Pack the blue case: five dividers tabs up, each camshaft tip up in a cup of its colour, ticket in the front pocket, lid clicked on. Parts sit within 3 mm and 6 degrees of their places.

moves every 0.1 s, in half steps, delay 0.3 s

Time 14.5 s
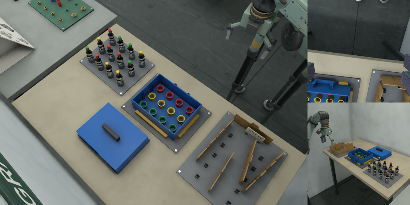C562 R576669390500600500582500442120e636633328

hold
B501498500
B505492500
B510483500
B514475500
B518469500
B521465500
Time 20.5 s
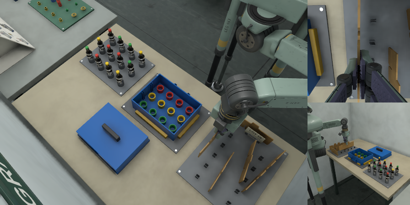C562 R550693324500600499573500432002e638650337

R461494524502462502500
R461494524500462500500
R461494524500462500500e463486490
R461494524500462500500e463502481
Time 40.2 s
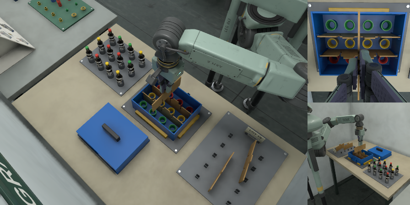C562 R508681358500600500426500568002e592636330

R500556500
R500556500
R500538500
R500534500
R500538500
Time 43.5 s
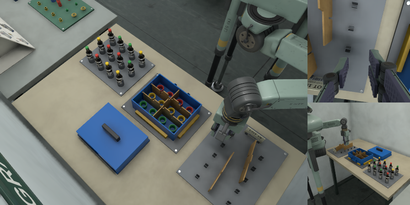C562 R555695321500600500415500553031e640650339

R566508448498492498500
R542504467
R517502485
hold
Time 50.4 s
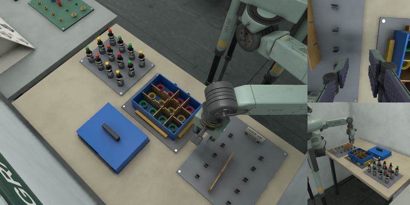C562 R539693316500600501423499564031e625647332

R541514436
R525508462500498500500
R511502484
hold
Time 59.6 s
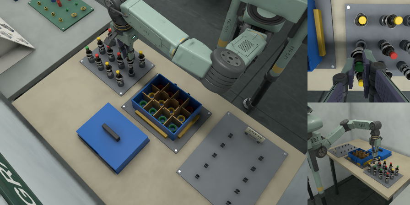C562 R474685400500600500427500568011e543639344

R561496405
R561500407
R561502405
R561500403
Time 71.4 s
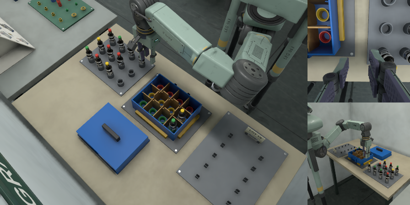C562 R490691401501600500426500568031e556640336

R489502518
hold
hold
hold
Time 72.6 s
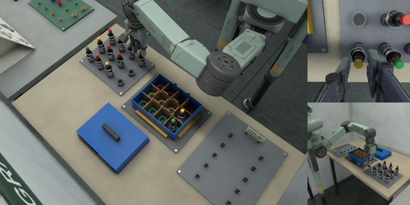C562 R483699414500600500427500568025e541642344

R500500500
R500500500
hold
R500498500
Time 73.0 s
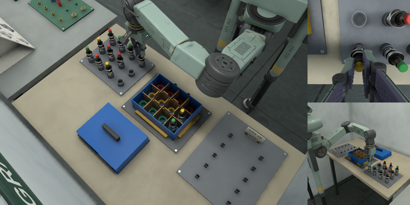C562 R484700413500600500427500568011e541643344

R500486500
R500468500
R500438498
R503416492e513470506
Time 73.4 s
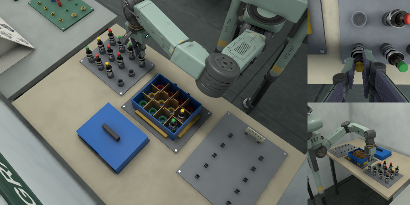C562 R484700413500600500427500568011e541643344

R513410474e527472497
R525418451e543476483
R535442429e560488468
R543464416e570502459
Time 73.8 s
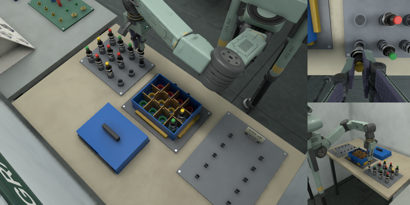C562 R484686412500600500427500568011e543638345

R545486412e575516456
R546496406
R546500406
R547500405
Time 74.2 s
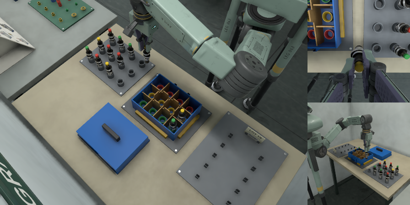C562 R492675397500600500427500568011e554636339

R546500408
R546502408e590502483
R546506408e589500489
R546512410e579512489
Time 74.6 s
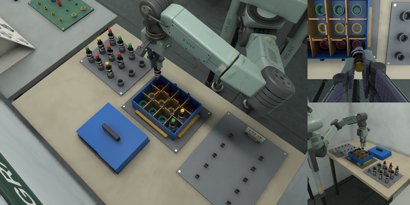C562 R502675377500600500427500568011e571641330

R534522433e562510494
R522528455e548494502
R510520479e528490505
hold
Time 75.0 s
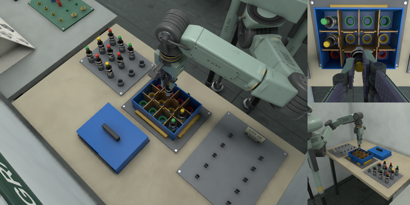C562 R510676360500600500427500568011e589643327

hold
hold
hold
R500528500
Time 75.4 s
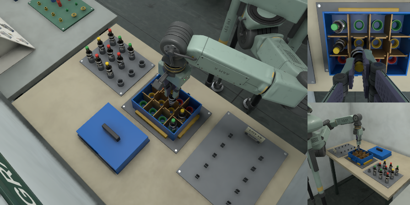C562 R513680354500600500427500568011e596642327

R500556500
R500566500
R500560500
R500548500
R500540500
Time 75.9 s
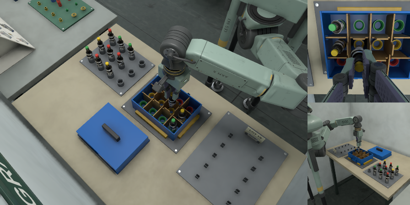C562 R513686354500600500427500568011e596645326

R500528502
R502516500
hold
R500500500
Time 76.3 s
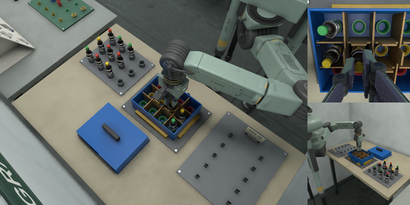C562 R513697354500600500427500568011e597650325

hold
hold
R500502500500500500511
hold
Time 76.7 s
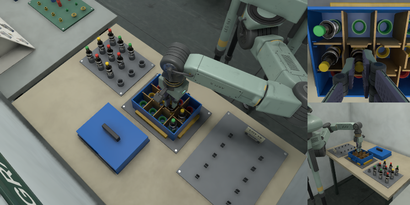C562 R513699354500600500427500568011e597651324

hold
hold
hold
hold
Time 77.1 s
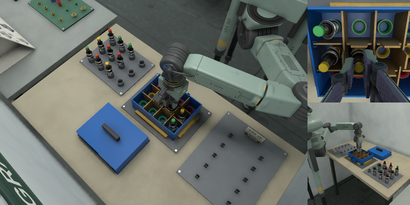C562 R513700354500600500427500568017e597651324

R500486500
R500464500
R497438504500500500509
R490416510
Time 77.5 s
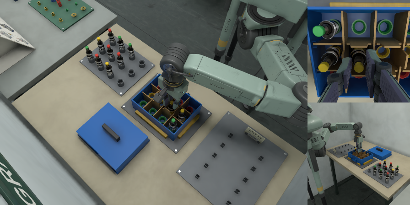C562 R513699354500600500427500568022e597651324

R473430530
R448466556e431470511
R432502576500500500500e411484509
R428514579e406488514
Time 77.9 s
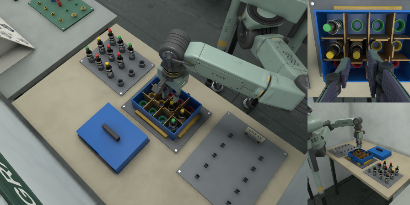C562 R511685356500600500427500568030e596645326

R427516581
R427516581
R425516583
R425514581e404500536
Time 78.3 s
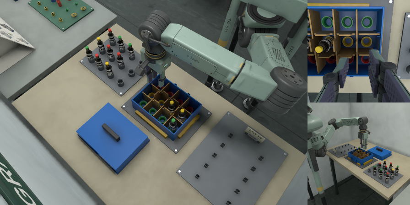C562 R498685371501600500427501568031e579640329

R427514581e397528535
R427516581e398532539
R428516579e408518549
R428516579
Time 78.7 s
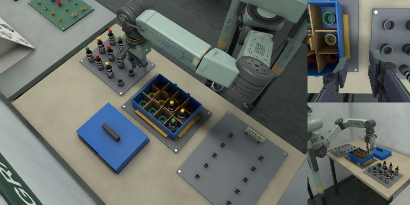C562 R482688389501600500427501568031e558638336

R435514572
R447510558
R468506535
hold
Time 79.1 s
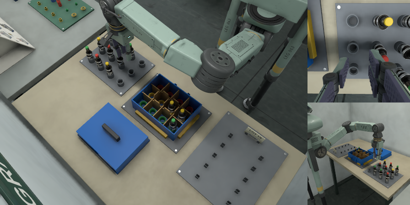C562 R467691406501600500427501568031e538642347

hold
R500500498
R500500500
R500510500500500500495
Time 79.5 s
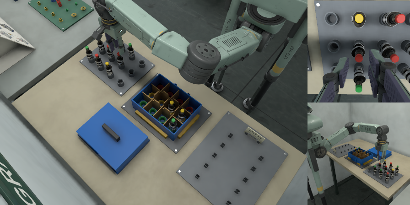C562 R461692412500600500427500568031e530643354

R500524500
R500534500
R500534500
R500526500500500500474
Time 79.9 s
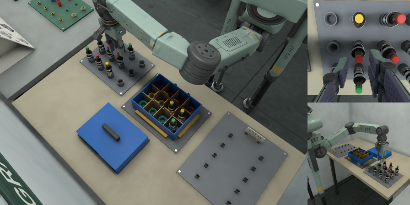C562 R461693412500600500427500568031e530643354

R500514498
R500504500
hold
hold
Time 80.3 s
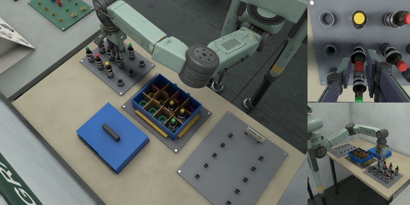C562 R461700412500600500427500568020e529646353

R500484500
R500462500
R505428497
R512408490
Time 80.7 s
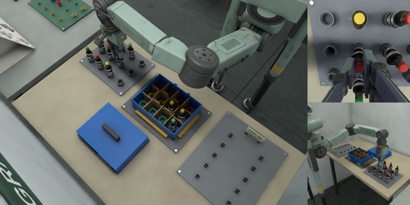C562 R461700412500600500427500568012e529646353

R535408472
R559426451
R576458438e574486446
R585482429e584500437
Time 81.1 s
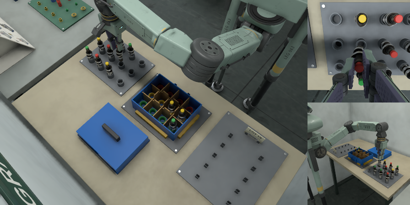C562 R463685411500600500427500568011e531640354

R590496426e590510436
R590500426
R592500426
R592502426
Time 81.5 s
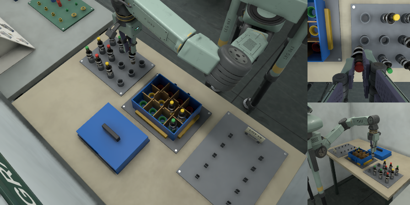C562 R479677397499600500427500568011e546636344

R587502428
R590502426e601530465
R592502426e609530470
R587504428e620506488
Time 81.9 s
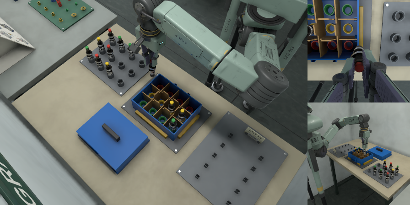C562 R498677382499600500427500568011e567638333

R587510430e620508496
R585514431e619512504
R571516441e603504514
R550512458e575502513
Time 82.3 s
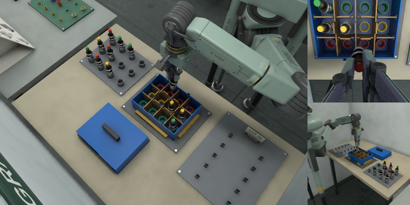C562 R517677366500600500427500568011e591642327

R528506478
R510500491500500500500
R500500500
hold
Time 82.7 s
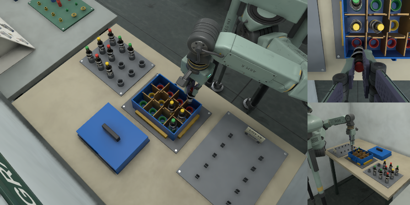C562 R530680355500600500427500568011e612644329

R500504500
R500528498
R500554498
R500564500
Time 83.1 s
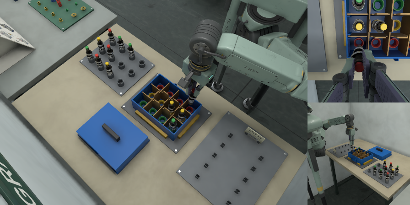C562 R531680355500600500427500568011e613645329

R500558500
R500550500
R500540500
R500526500
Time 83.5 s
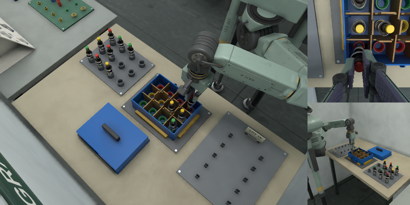C562 R531691355500600500427500568011e614649328

R502514500
R502506500
hold
hold
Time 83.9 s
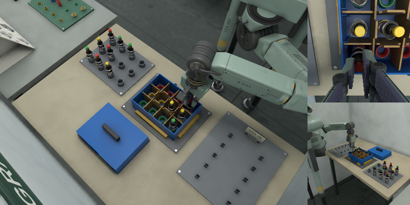C562 R531699355500600500427500568011e615653327

R500502500500500500511
hold
hold
hold
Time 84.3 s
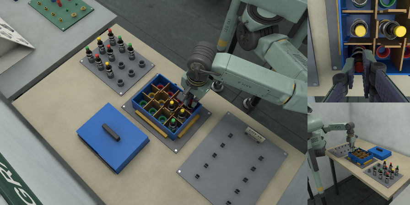C562 R531699355500600500427500568011e616653327

R500486500
R500464500
R489442506500500500508
R471430517e457462501
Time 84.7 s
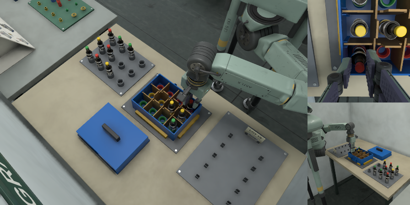C562 R531699355500600500427500568022e616653327

R446438529
R422466541
R406488551
R403498554
